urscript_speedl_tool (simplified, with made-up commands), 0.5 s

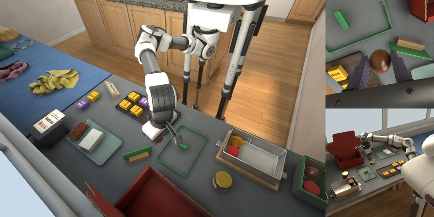R -47 503 301, -11 99 10, -68 -1 -73, 38. Base. Camera 1470, -5 75 65, 100 7 0

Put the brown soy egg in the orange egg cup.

speedl(in_tool([0.178, -0.155, -0.036, 0.06, 0.00, 0.53]), a=5)
rq_move(174)
set_base([0.000, 0.000, 0.000])
